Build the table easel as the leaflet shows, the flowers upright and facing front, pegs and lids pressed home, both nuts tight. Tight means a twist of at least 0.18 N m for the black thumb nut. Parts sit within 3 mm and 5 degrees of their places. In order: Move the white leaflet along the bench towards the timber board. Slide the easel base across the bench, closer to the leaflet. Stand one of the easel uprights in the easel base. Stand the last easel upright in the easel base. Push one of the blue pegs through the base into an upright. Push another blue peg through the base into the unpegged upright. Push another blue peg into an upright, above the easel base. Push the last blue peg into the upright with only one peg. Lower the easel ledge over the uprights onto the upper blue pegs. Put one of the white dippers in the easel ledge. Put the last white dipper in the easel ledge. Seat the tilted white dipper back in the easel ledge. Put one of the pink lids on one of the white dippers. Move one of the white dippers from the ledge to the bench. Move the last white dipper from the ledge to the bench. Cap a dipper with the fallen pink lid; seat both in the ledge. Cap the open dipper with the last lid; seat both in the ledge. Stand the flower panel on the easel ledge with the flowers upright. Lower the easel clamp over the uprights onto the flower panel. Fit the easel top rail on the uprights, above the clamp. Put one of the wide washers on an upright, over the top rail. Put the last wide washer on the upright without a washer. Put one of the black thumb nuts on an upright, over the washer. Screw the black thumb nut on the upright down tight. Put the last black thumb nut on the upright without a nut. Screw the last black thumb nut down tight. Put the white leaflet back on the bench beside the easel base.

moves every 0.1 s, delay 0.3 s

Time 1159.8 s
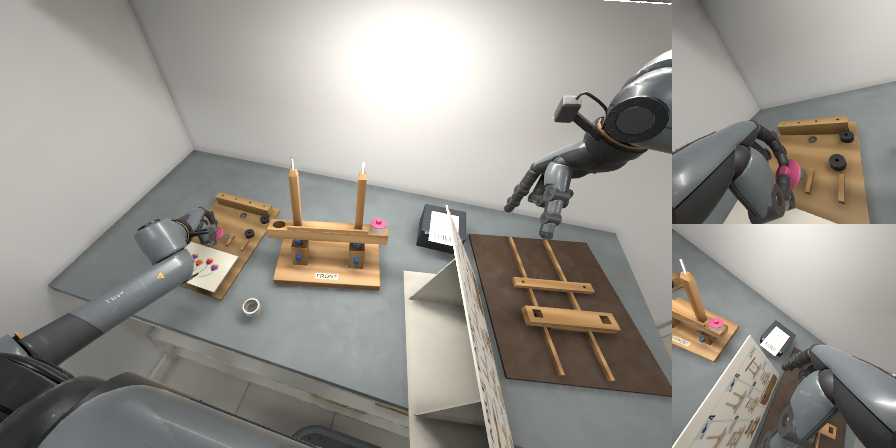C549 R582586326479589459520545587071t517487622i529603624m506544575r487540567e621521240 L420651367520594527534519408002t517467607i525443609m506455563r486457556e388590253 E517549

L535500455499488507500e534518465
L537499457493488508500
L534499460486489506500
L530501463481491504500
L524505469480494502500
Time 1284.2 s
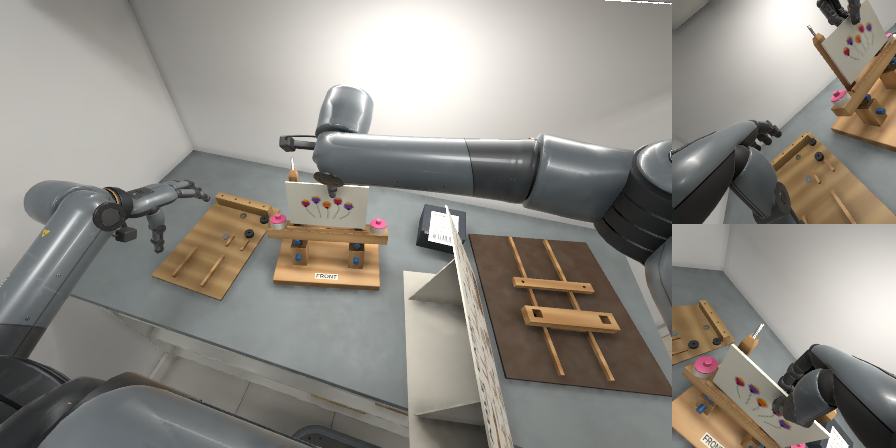C549 R501603362499599489498511599000t518538623i524554625m506553625r487550621e576543290 L416621353507598516459517410096t517528615i531380615m506379616r481379613e392596238 E517549

R500506500
R500506500499500501500
R500506500
R500505500498500500500e498500501
R500503501e497497501
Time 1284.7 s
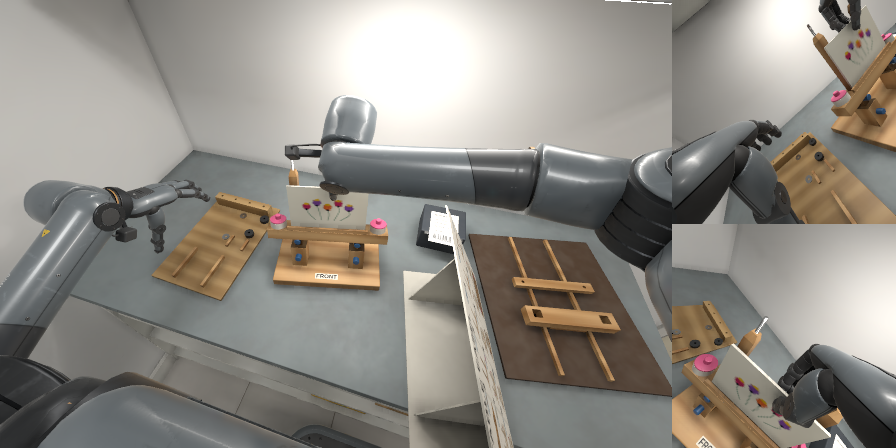C549 R501606363499600490495510599000t518538623i524554625m506553625r487550621e577545290 L416621353507598516459517410096t517528615i531380615m506379616r481379613e392596238 E517549

R500501501499500500500
hold
hold
Rt501509497i500494498m500499499r500499500
Rt499500500i500499500m500499500r500499500
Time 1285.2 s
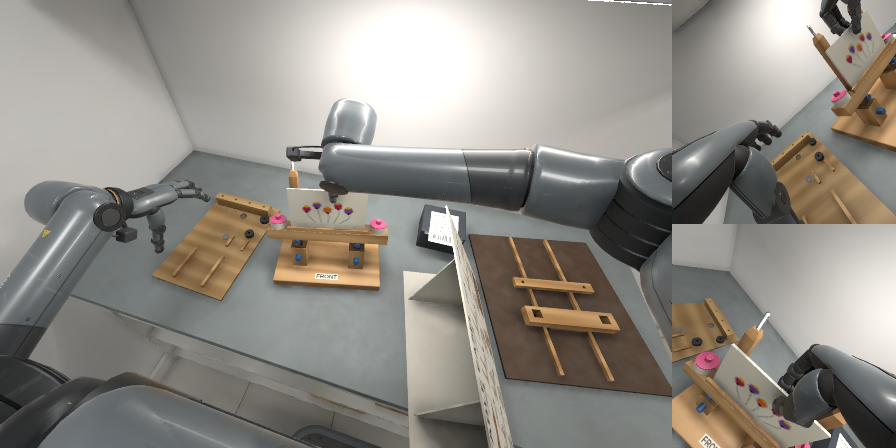C549 R501608363498599488495512599000t518538623i524554625m506553625r487550621e576546290 L416621353507598516459517410096t517528615i531380615m506379616r481379613e392596238 E517549

Rt500499500i500501500m500501500r500501500
Rt500499500i500502500m500502500r500502500
R501501500t500498500i500502500m500503500r500503500
Rt500498500i500503500m500503500r500503500
Rt500492500i501508500m500509500r499509499
Rt500495500r499509499
Rr499509500
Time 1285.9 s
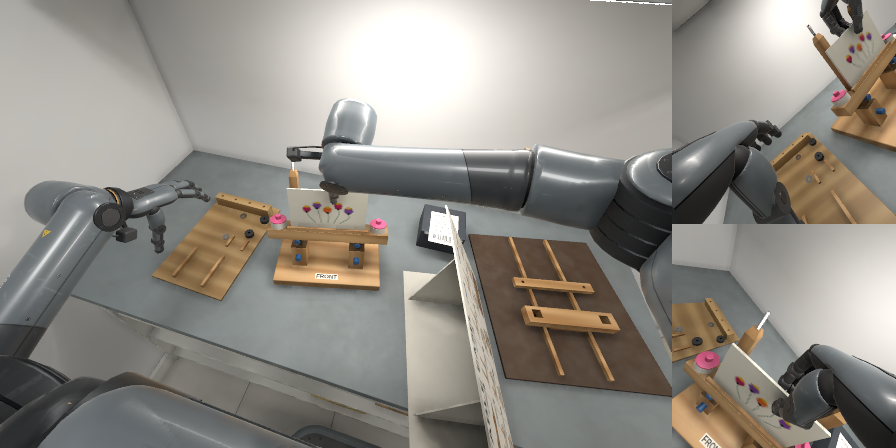C549 R501608363498599487495512599005t517535624i524557625m506555625r487553621e576546290 L416621353507598516459517410096t517528615i531380615m506379616r481379613e392596238 E517549

hold
hold
hold
hold
hold
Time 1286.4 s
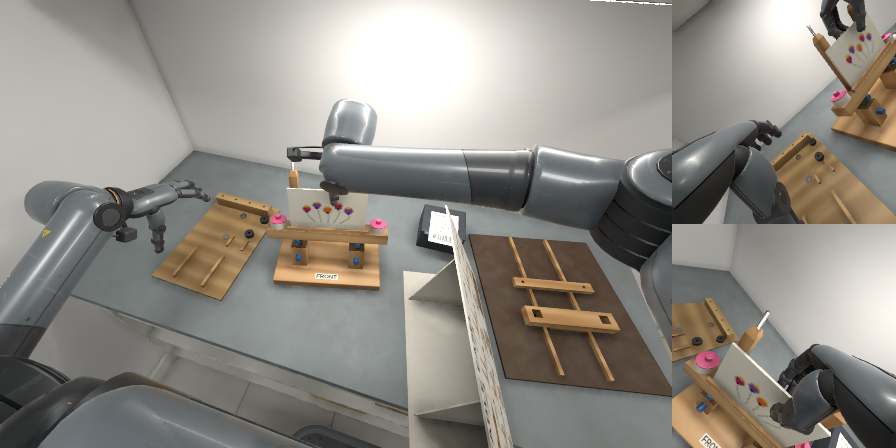C549 R501608363498599487495512599018t517530624i525564625m506564625r486564621e576546290 L416621353507598516459517410096t517528615i531380615m506379616r481379613e392596238 E517549

R500499500
R500497500
R500492501
R500488502
R500485503
R500485502
R500488502
R501492501
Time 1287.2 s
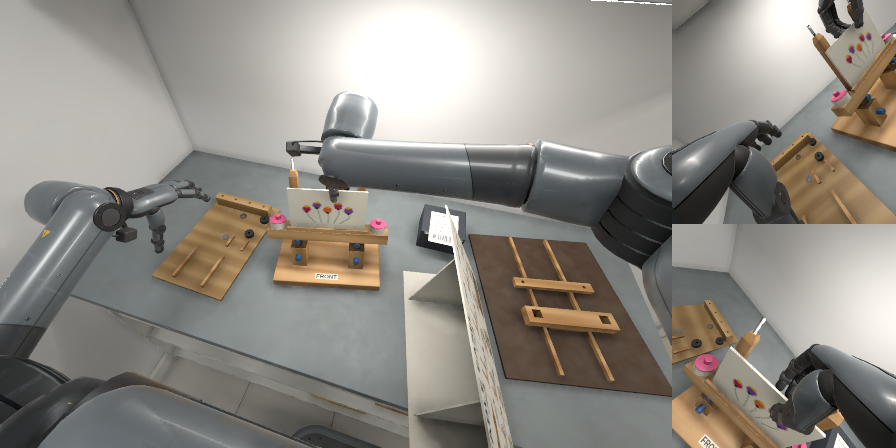C549 R501605364498599488495512599018t517530624i525564625m506564625r486564621e576545290 L416621353507598516459517410096t517528615i531380615m506379616r481379613e392596238 E517549

hold
R500499500
hold
hold
hold
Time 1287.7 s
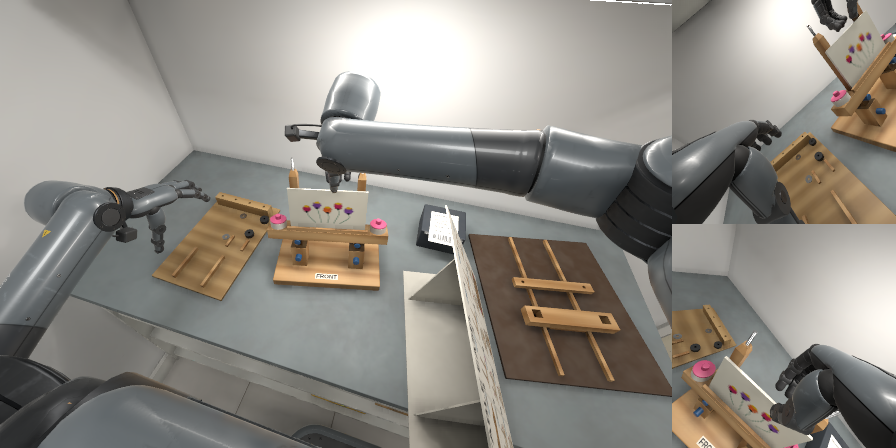C549 R501599364498599487495512599018t517530624i525564625m506564625r486564621e576542290 L416621353507598516459517410096t517528615i531380615m506379616r481379613e392596238 E517549

Lt500498501i500502502m500507502r500502500
Lt500494503i499506505m500531502r502523505
Lt500489505i499511507m500566483r505561494
Lt500488506i499513507m500565463r506573468
Lt500490504m500541463r504553451
Lt500495502m500514477
Lm500503492
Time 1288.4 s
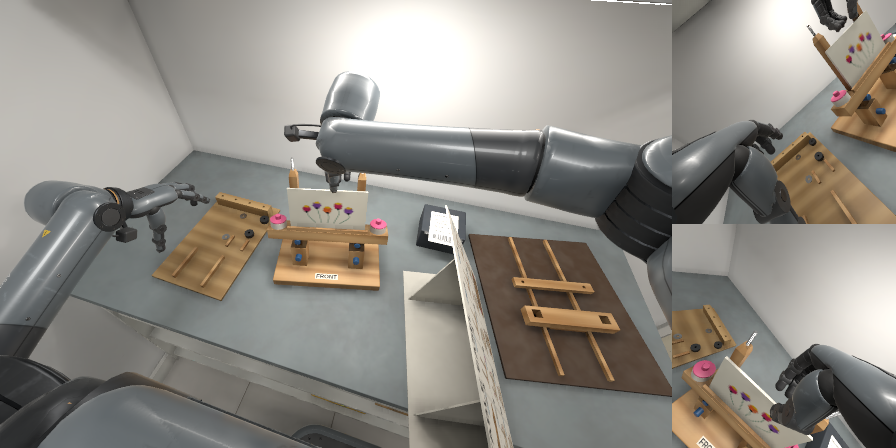C549 R501599364498599487495512599018t517530624i525564625m506564625r486564621e576543290 L416621353507598516459517410096t517522618i530385619m506414616r483407617e392596238 E517549

Lm500501494r500500494
Lm500501496
hold
hold
hold
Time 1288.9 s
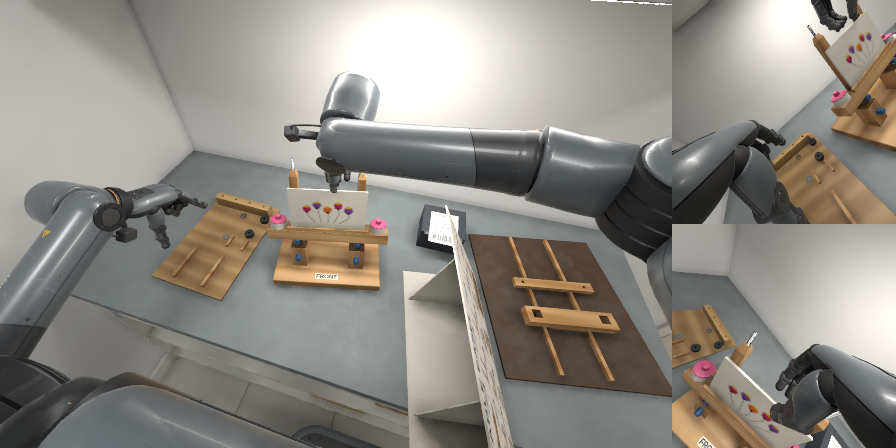C549 R501599364498599487495512599018t517530624i525564625m506564625r486564621e576543290 L416621353507598516459517410071t517513622i529395624m506455577r487460568e392596238 E517549

R499493499500501502500t500498500i500501500m500502500r500502500 L502497501500501500500t500491502i500502501
R496485498499501505500t500493500i501506500m500507500r499507500 L504493502500502499500t500485502i499507501
R493473496499502509500t500487500i501512500m500512500r499512500 L507487503500503499500t500483498i499511501
R491462493499503513500t500484500i502516500m500516500r499513500e512489495 L511481505500505498500t500487493i499512500
R490451490498504517500t500487500i501513500m500513500r499513500 L514475507501507498500t500488487i499512495
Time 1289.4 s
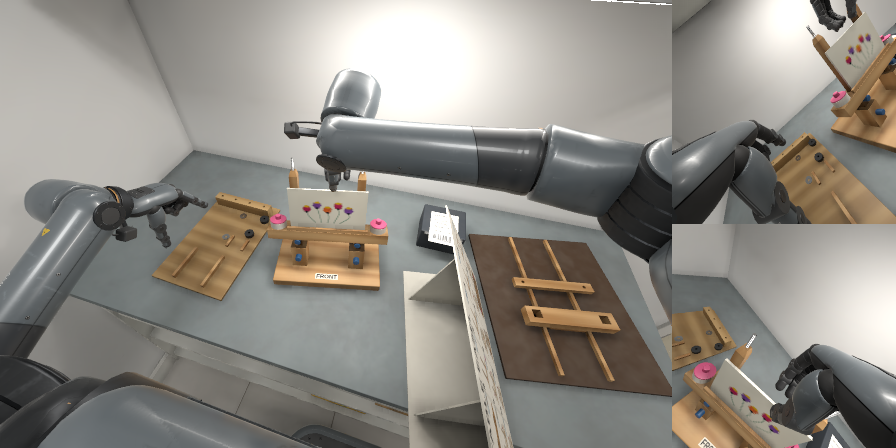C549 R500597364496599487495512599020t517529624i525565625m506565625r486565621e576542290 L416620354508598516458517411066t517509623i529396624m506456575r487460567e392596238 E517549

R491445487498504520500 L515472507501507498500t500489487i499512489
R498445484497504521500 L516471506502507498500t500489491i499512485
R506448481497503522500r500501500e531498485 L517472505503507498500t500491496i499510489
R518455477498501522500e540502478 L515474503504506499500t500497499i499509495
R530463473498500521500 L513477502504505499500t500497500i500503499
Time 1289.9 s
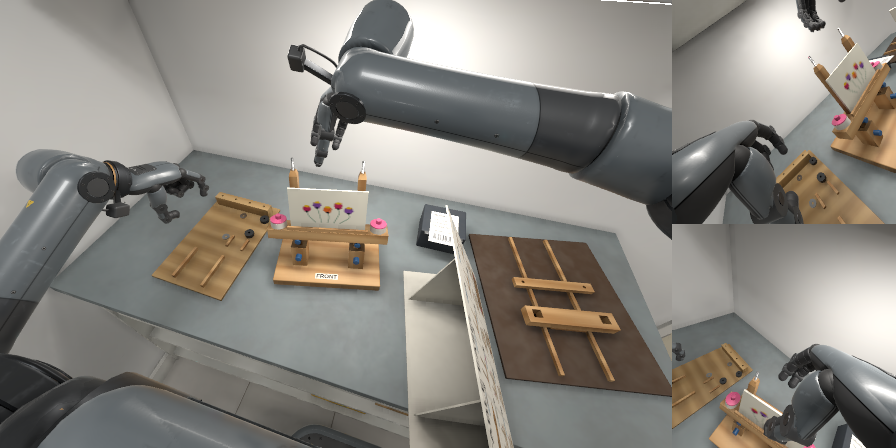C549 R495573359466593486497514599055t517511624i527583625m506583625r484583621e584538287 L423608357513598516450520416032t517486610i527418617m506456575r487460567e390593245 E517549

R541475471498498519500 L510484500503503500500t500501500
R549486472499497516500 L506491500502502500500t500497499i500502499m500500499r500500499
R554497474499496512500 L503496500t500500499i500502500m500499500r500501500
R555505476500494510500 Lt500499499i500503499m500499500r500501500
R556512478500494508500e530515451 Lt500496499i499506498m500500498r500500498
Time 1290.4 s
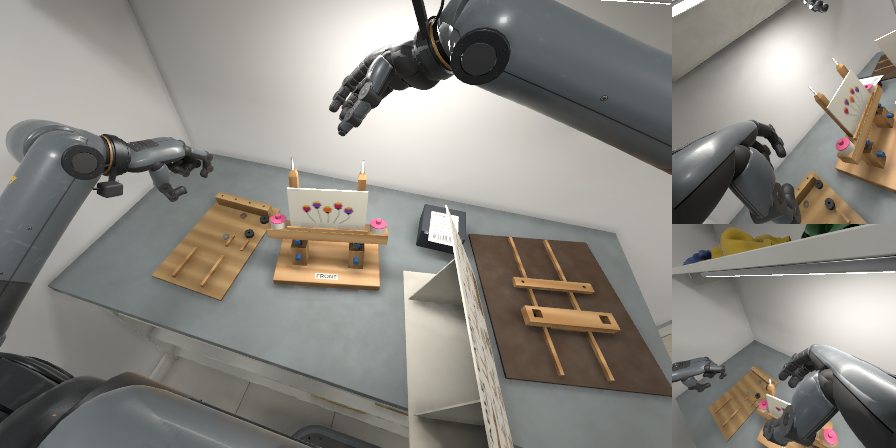C549 R508552345434573484492515599056t517510624i527583625m506583625r484583621e605541274 L430596358515597521442526422022t517480608i526427609m506456575r487460567e388591251 E517549

R556517480501494505500e524512452 Lt500500501i500501500m500501500r500499500
R556520483501493503500e516512460 Lt500501501i500498501
R555524485501492503500e512512464 Li500497501
R554527488502493502500 Lr500500501
R554529491503493500500
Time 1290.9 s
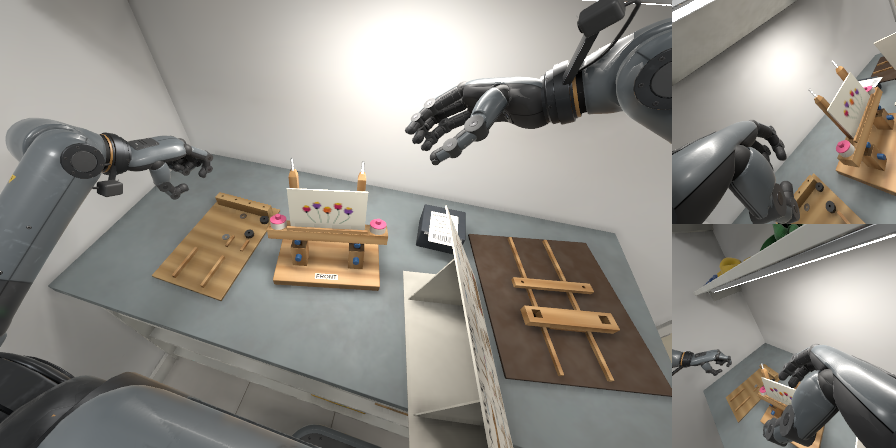C549 R538557332425563478481511598056t517510624i527583625m506583625r484583621e624550247 L430596358516596521442526423017t517477607i526431608m506456574r487460566e388591251 E517549

R553532493503492499500
R552534494502492498500
R550537497503493496500
R547539500504493494500
R543541503504494493500e498509505
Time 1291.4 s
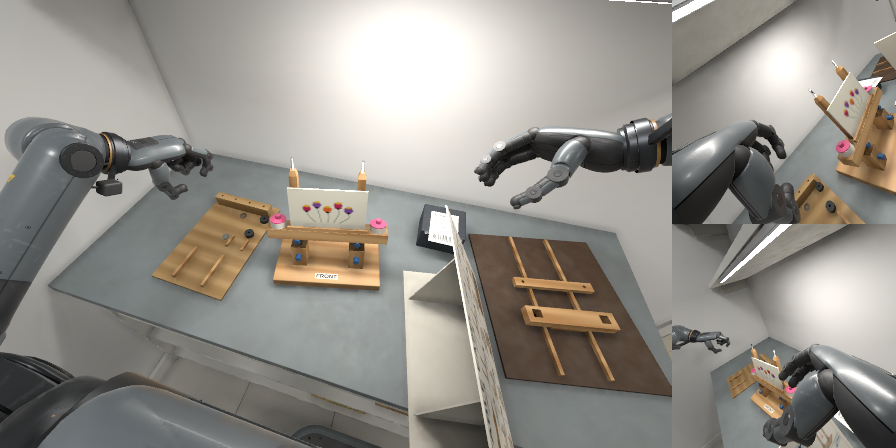C549 R567571326428563471468506595056t517510624i527583625m506583625r484583621e628556232 L430596358516596521442526423019t517479608i526429609m506457574r487460567e388591251 E517549

R541543505504495491500
R538544507504497489500
R536546507505499487500
R534548505505501485500
R533548502505504484500
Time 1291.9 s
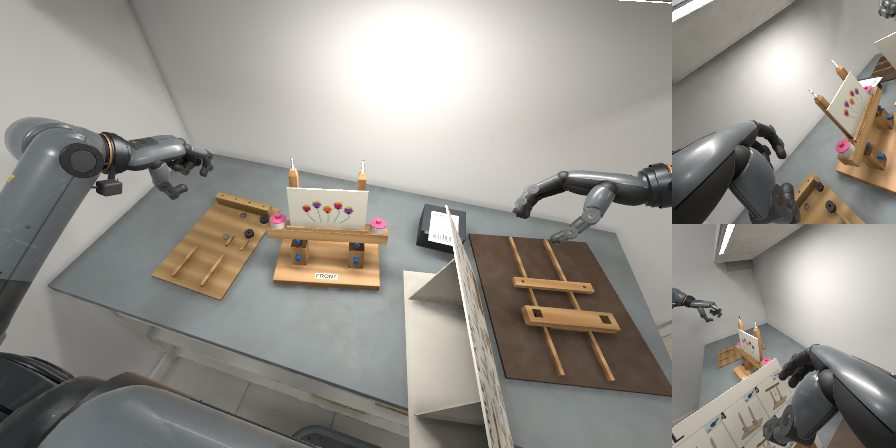C549 R592593327440574469459504591056t517510624i527583625m506583625r484583621e627562231 L430596358516597521442526423019t517479608i526429609m506457574r487460567e388591251 E517549

R533548498506508482500
R533547493506511481500e504497476
R534545486505513481500
R535542481505515482500
R535541478505517482500
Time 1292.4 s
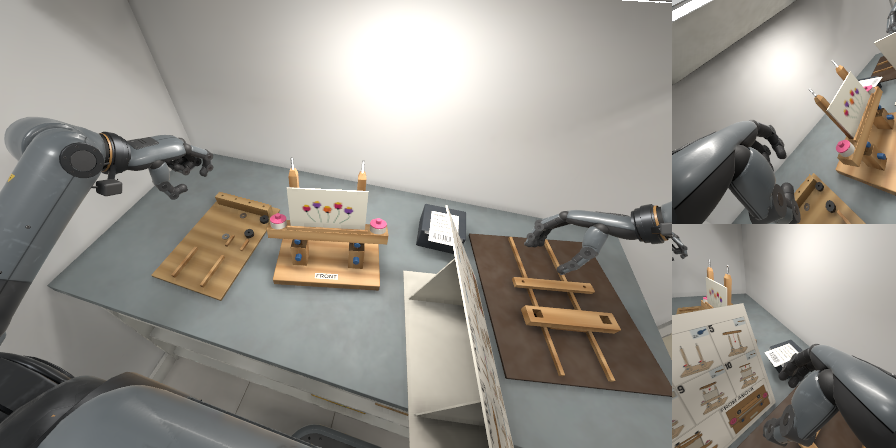C549 R611620329462591480468507594056t517510624i527583625m506583625r484583621e626567229 L430596358516597521442526423019t517479608i526429609m506457574r487460567e388591251 E517549

R534538476505517483500
R530532477505514486500
R525526480504512489500
R517517487503508493500
R509510492502505496500
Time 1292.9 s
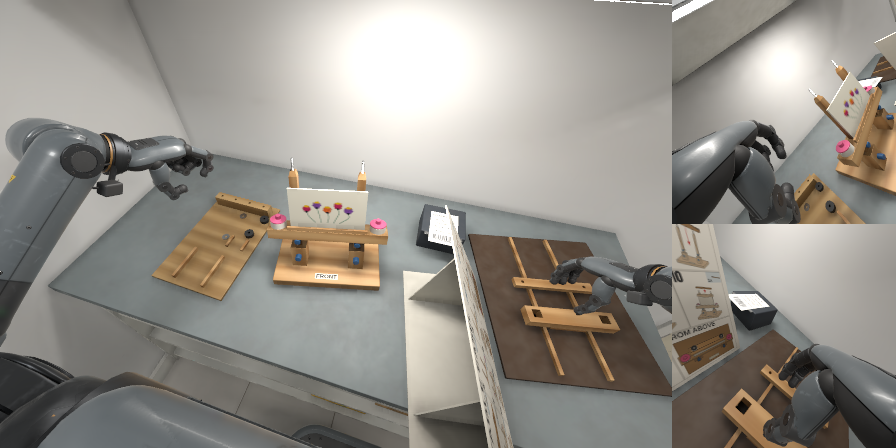C549 R632643318491599495498505600056t517510624i527583625m506583625r484583621e628564214 L430596358516597521442526423019t517479608i526429609m506457574r487460567e388591251 E517549

R504505497
hold
hold
hold
R500502500
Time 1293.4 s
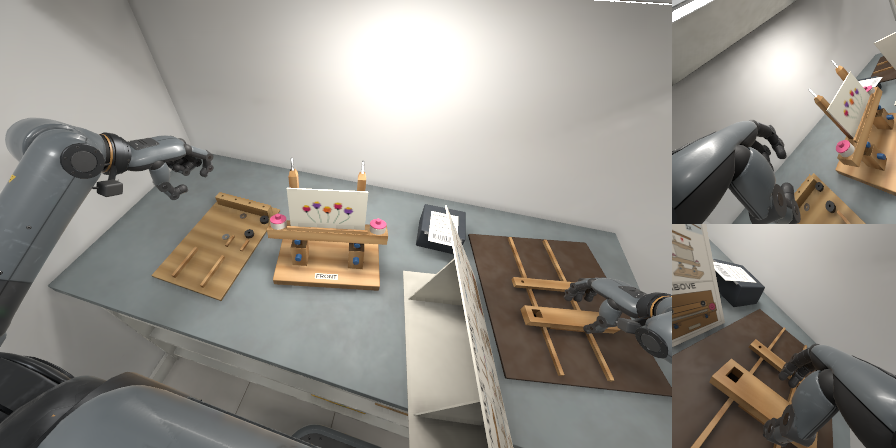C549 R639650313500600499509501600056t517510624i527583625m506583625r484583621e627566208 L430596358516597521442526423019t517479608i526429609m506457574r487460567e388591251 E517549

R500505500
R500510500500501500500
R500514500
R499516500
R500516500501501500500
R500513500
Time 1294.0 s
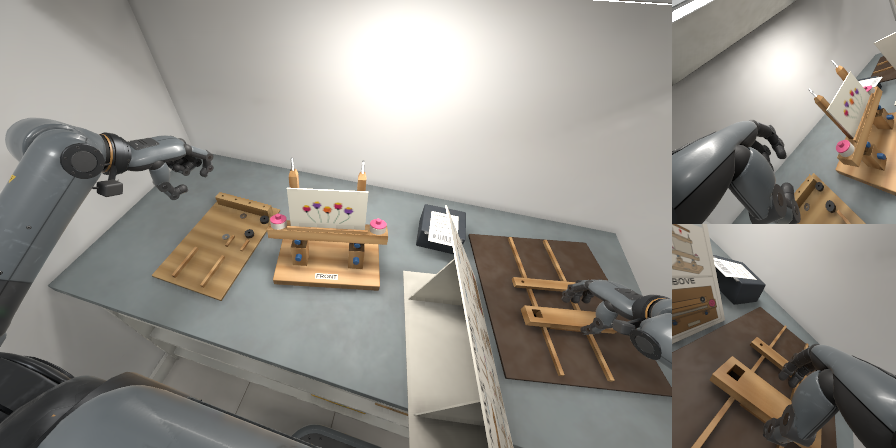C549 R639653313500600499510501600056t517510624i527583625m506583625r484583621e627568208 L430596358516597521442526423019t517479608i526429609m506457574r487460567e388591251 E517549

R500510500500500500500
R500507500
R500504500
R500502500
hold
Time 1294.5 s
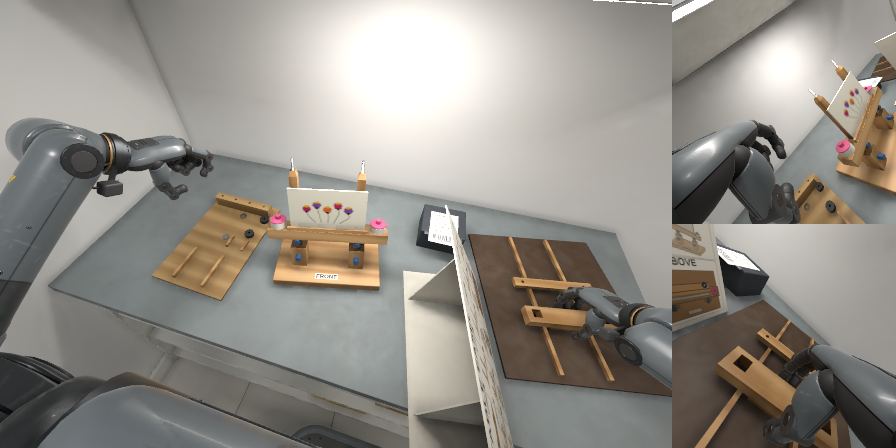C549 R638661313500600500510500599056t517510624i527583625m506583625r484583621e625573209 L430596358516597521442526423019t517479608i526429609m506457574r487460567e388591251 E517549

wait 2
Rt500505500i500496500m500495500r500495500
hold
Rt500505500i500495500m500495500r500495500
Rt500504500i500495500m500495500r500495500
Rt500504500i499494500m500495500r500495500
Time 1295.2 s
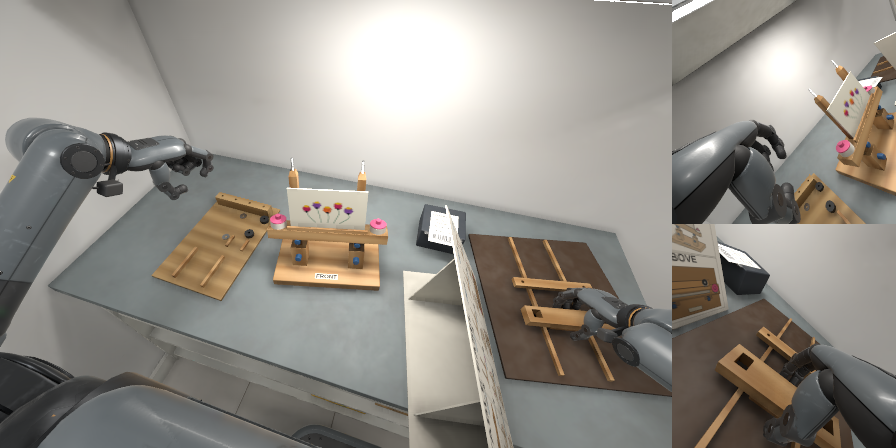C549 R639662313500600500510500599055t517511624i527582625m506582625r484582621e625574210 L430596358516597521442526423019t517479608i526429609m506457574r487460567e388591251 E517549

Rt500504500i499494500m500495500r500495500
Rt500504500i499494500m500495500r500495500
Rt500504500i499493500m500495500r500495500
Rt500501500i500498500m500499500r501494500
Rt501520496i499490497m500496498r500498499
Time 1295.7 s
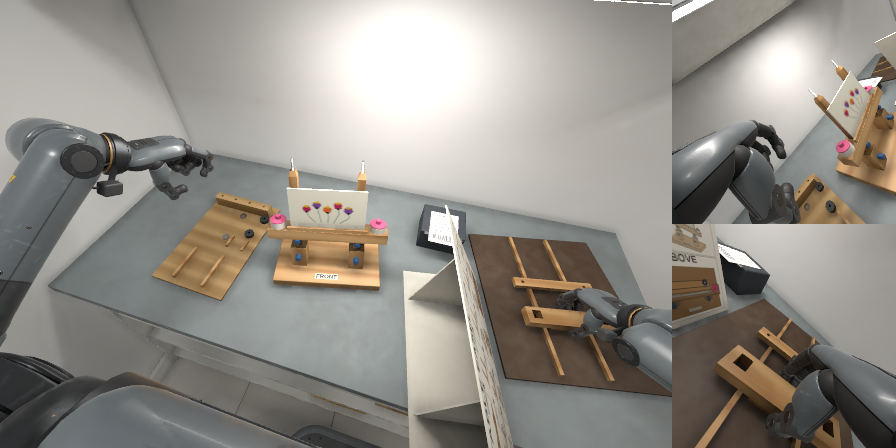C549 R639662313500600500510500599040t517518624i526574625m506574625r485574621e625574210 L430596358516597521442526423019t517479608i526429609m506457574r487460567e388591251 E517549

Rt503538487i498480493m500491496r500495499
Rt505550478i498473490m500487495r500493498
Rt506547479i498473490r500493498
Rt506548478i498471489m500485495
hold
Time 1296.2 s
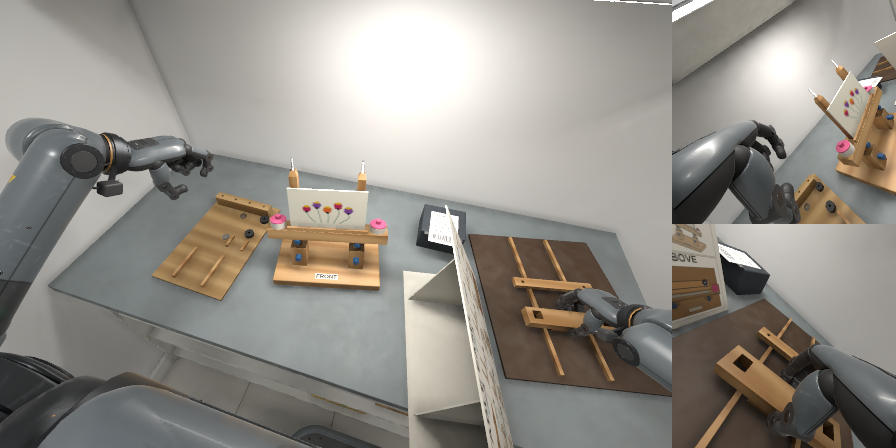C549 R639662313500600500510500599035t517520624i526571625m506571624r485571621e625574210 L430596358516597521442526423019t517479608i526429609m506457574r487460567e388591251 E517549

hold
R500498500
R500495500
R499488501
R497481503
R490472509501500499500 L499500500
R483465514501500498500
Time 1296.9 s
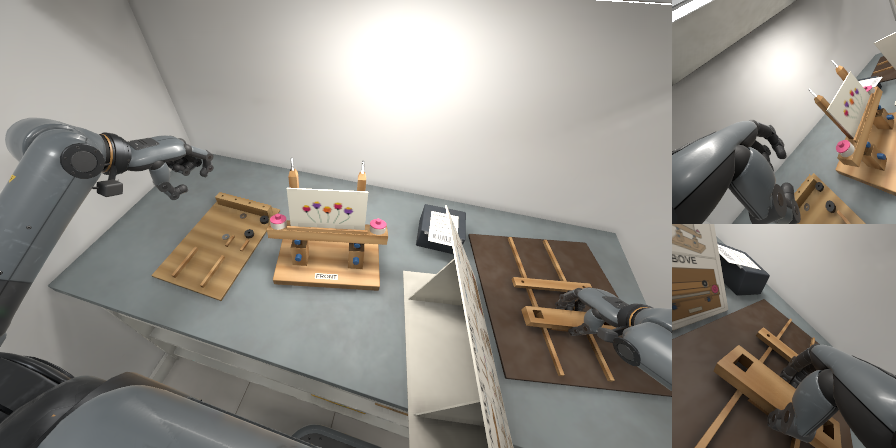C549 R638661313500600500510500599033t517521624i526571625m506571624r485571621e625574209 L430596358516597521442526423019t517479608i526429609m506457574r487460567e388591251 E517549

R476461520501500497500
R471459525501500496500
R469458527502500495500
R469458526502500495500
R468457525503500496500e501499519
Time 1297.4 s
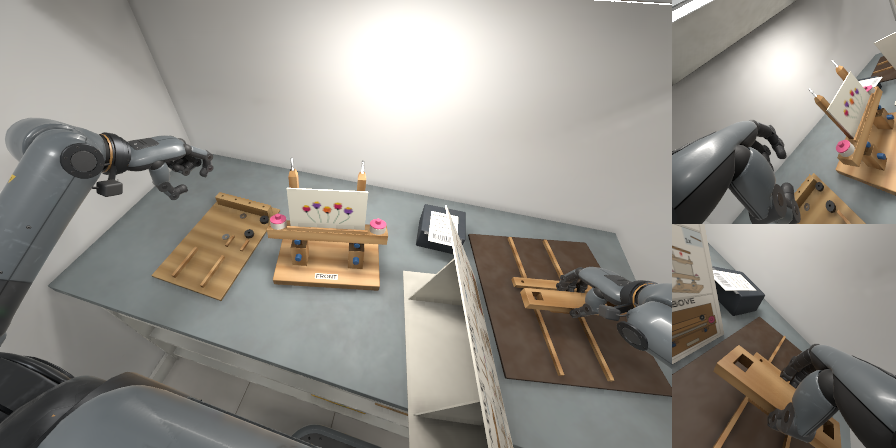C549 R632645319503600501510499599033t517521624i526571625m506571624r485571621e626569209 L430596358516597521442526423019t517479608i526429609m506457574r487460567e388591251 E517549

R468456525503500496500
R467457524504500496500
R466457522504500496500
R465457521505500496500
R463458520506500496500
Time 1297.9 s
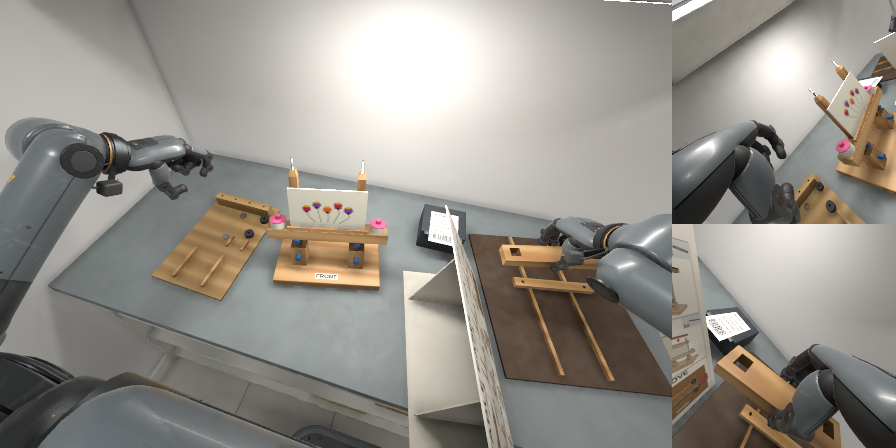C549 R615621334512599506511493599033t517521624i526571625m506571624r485571621e627569219 L430596358516597521442526423019t517479608i526429609m506457574r487460567e388591251 E517549

R460461518506500497500
R458463516506500497500
R455467515505500498500 L500500500
R452470515505500499500e485500539
R449475515504500500500e481498542
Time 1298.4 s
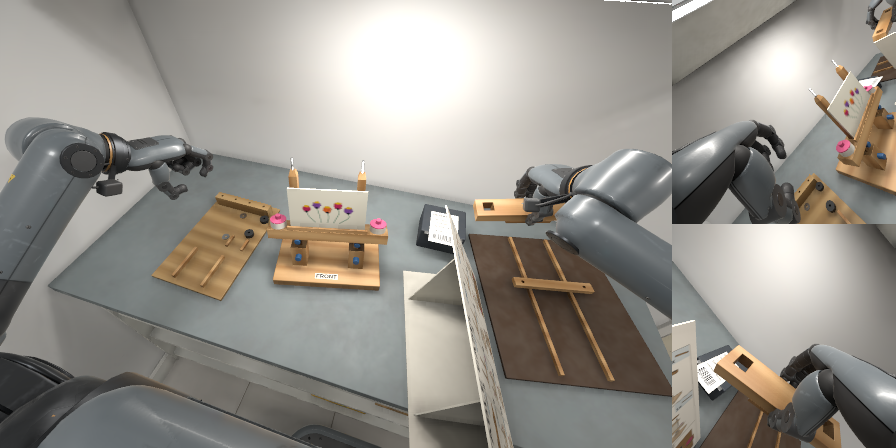C549 R595598346519597515510482598033t517521624i526571625m506571624r485571621e624572234 L430596358516597521442526423019t517479608i526429609m506457574r487460567e388591251 E517549

R448478515502500501500e477498543
R447482515t507548477e473498543
R445484516500499502500e469496542
R445487516498499503500e465492541
R445490515496499504500
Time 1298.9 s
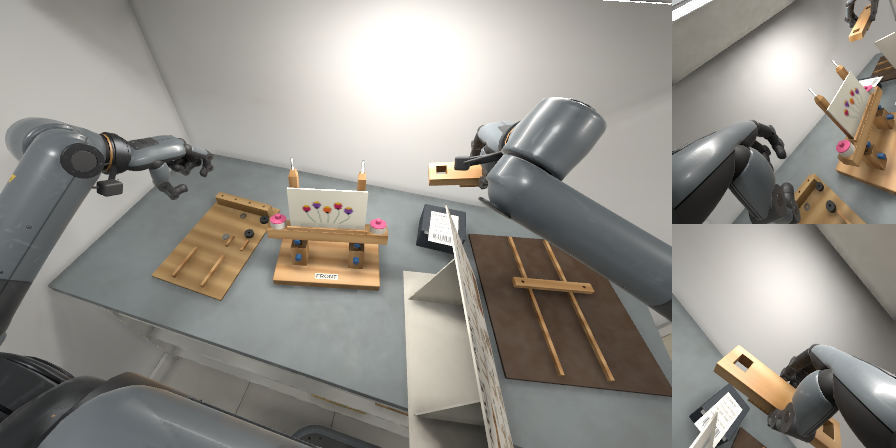C549 R569583354520595523511475596033t517521624i526571625m506571624r485571621e615572256 L430596358516597521442526423019t517479608i526429609m506457574r487460567e388591251 E517549

R444493514495499504500
R444495514493499504500
R444497514491499505500
R444501513488498506500
R445504512486498506500e449484520
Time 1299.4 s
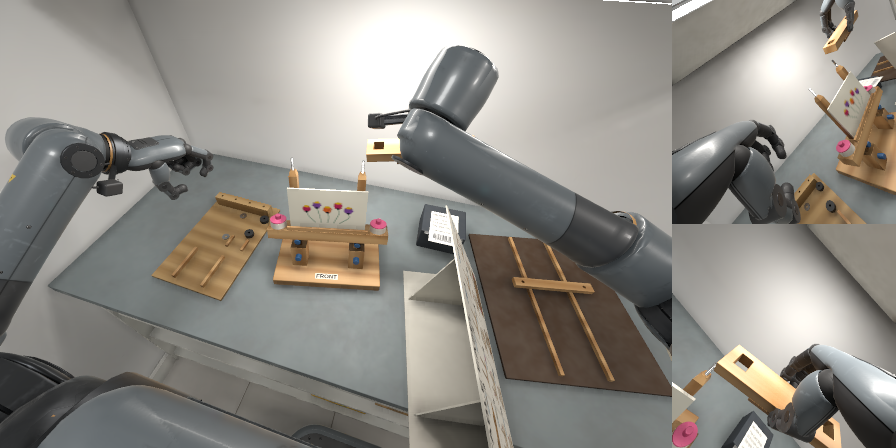C549 R538577363515597517511481598033t517521624i526571625m506571624r485571621e595568278 L430596358516597521442526423019t517479608i526429609m506457574r487460567e388591251 E517549

R447507510485498507500e453476516
R457510507486498507500e463477510
R469510505489498505500e469484506
R482507503494499503500
R492504501497500502500
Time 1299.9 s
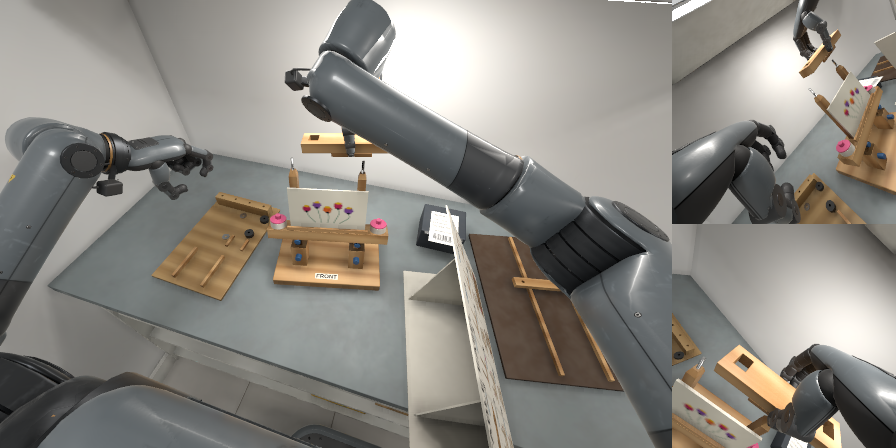C549 R507579369504600493509507599033t517521624i526571625m506571624r485571621e568559291 L430596358516597521442526423019t517479608i526429609m506457574r487460567e389591251 E517549

R499502500
hold
hold
hold
R501501500500500501500
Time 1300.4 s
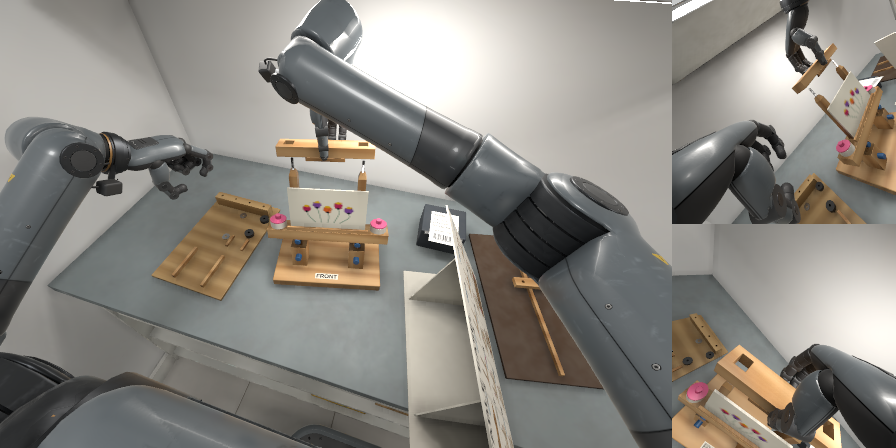C549 R497582370499598481506519598033t517521624i526571625m506571624r485571621e558555292 L430596358516597521442526423019t517479608i526429609m506457574r487460567e388591251 E517549

R501502499
R502504498500500501500
R502507498500500502500
R501510498
R500511498
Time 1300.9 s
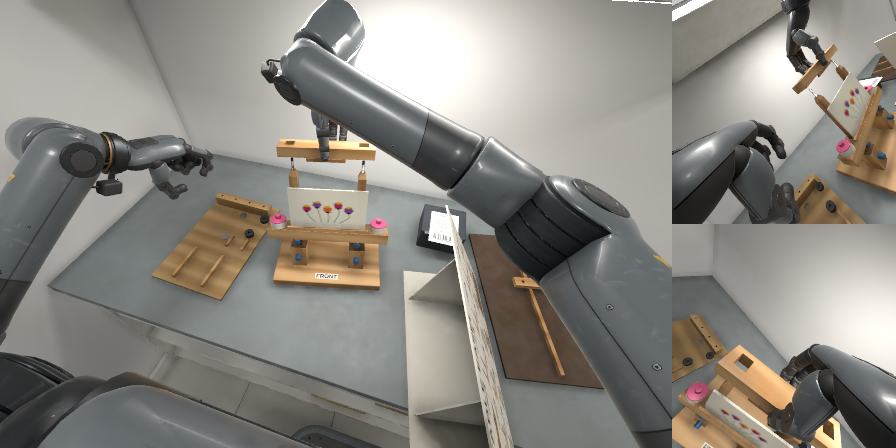C549 R497583370499598481506519598033t517521624i526571625m506571624r485571621e559555292 L430596358516597521442526423019t517479608i526429609m506457574r487460567e388591251 E517549

R500511498
R500509498
R501507498
R501504498
R500501499
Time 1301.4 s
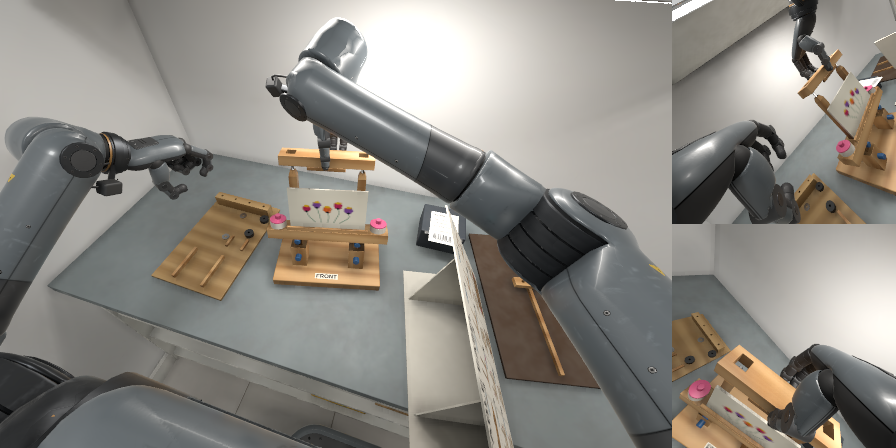C549 R497588369497598481506519598033t517521624i526571625m506571624r485571621e561559292 L430596358516597521442526423019t517479608i526429609m506457574r487460567e388591251 E517549

hold
hold
hold
R500500500500499500500
R500501499
R500504499
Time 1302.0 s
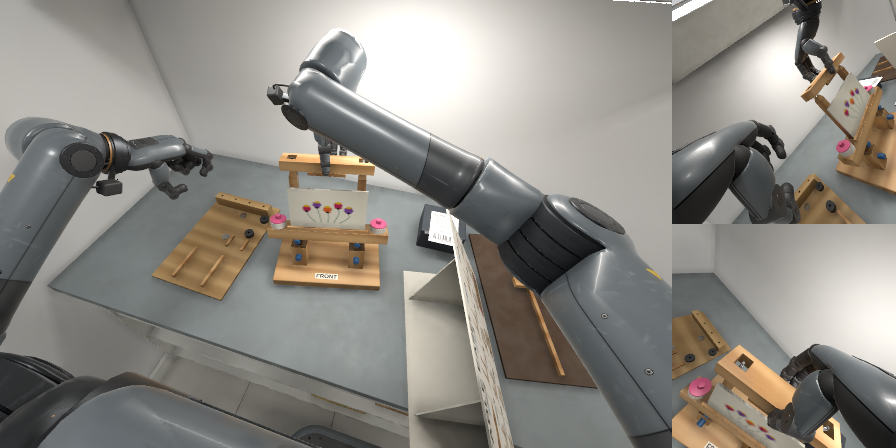C549 R498590369497598481506519598033t517521624i526571625m506571624r485571621e561561291 L430596358516597521442526423019t517479608i526429609m506457574r487460567e388591251 E517549

R500506499
R500509498
R500510497
R500508498
R500505499
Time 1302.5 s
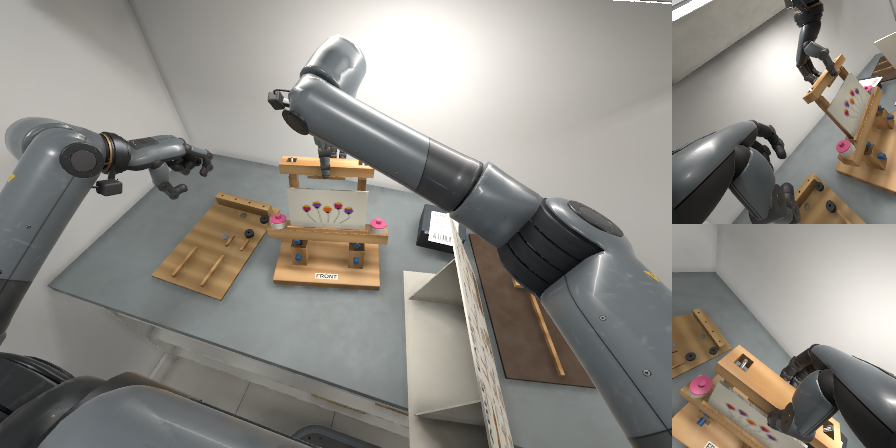C549 R497592368497598481505519598033t517521624i526571625m506571624r485571621e561562291 L430596358516597521442526423019t517479608i526429609m506457574r487460567e388591251 E517549

hold
hold
hold
R500502499
R500506499
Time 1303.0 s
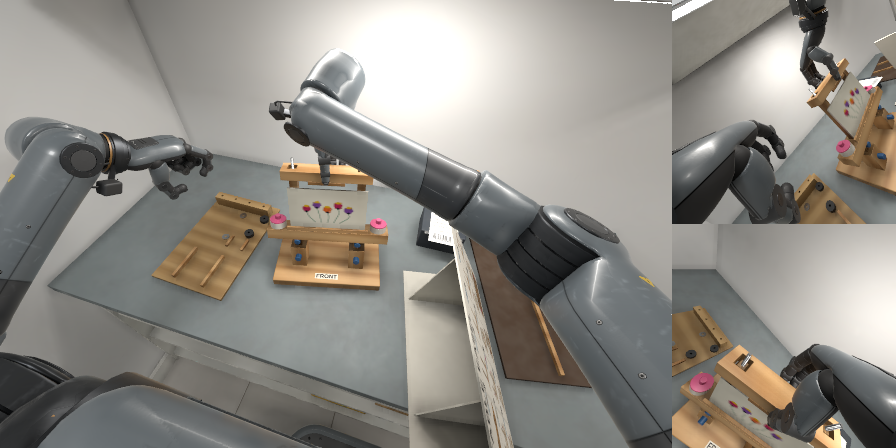C549 R497596368497598481505519598033t517521624i526571625m506571624r485571621e562564291 L430596358516597521442526423019t517479608i526429609m506457574r487460567e388591251 E517549

R500509498
R500510497
R501509498
R501508499
R500505499
R499503499
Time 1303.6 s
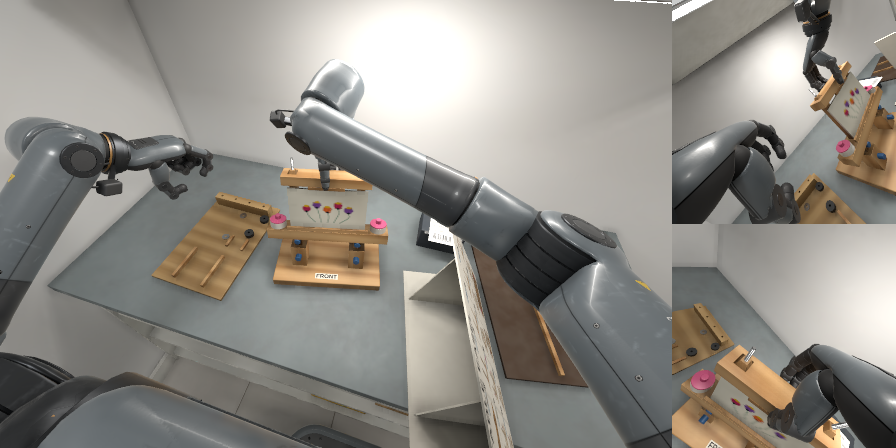C549 R497600367497598481505519598033t517521624i526571625m506571624r485571621e563566290 L430596358516597521442526423019t517479608i526429609m506457574r487460567e388591251 E517549

hold
hold
hold
Rt504526492i499485496m500493498r500496499
Rt500500501i500499500m500499500r500499500
Rt500499500i500501500m500501500r500501500
